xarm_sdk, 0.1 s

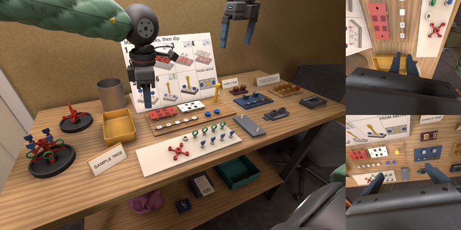R 574 -547 266, 0 0 -100, 0 -100 0, 110. L 547 -184 133, 1 0 -100, -95 32 0, 17. Camera 136 -48 390, 71 -39 -58, -48 -88 0
right.set_servo_cartesian([573.8, -547.0, 266.0, -179.9, 0.1, 0.0])
right.set_gripper_position(850)
left.set_servo_cartesian([547.4, -184.1, 132.7, -179.8, 0.3, -108.9])
left.set_gripper_position(128)

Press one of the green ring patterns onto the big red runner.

right.set_servo_cartesian([573.6, -547.0, 266.0, -179.9, 0.2, 0.0])
left.set_servo_cartesian([513.9, -224.8, 132.7, -180.0, -0.2, -104.4])
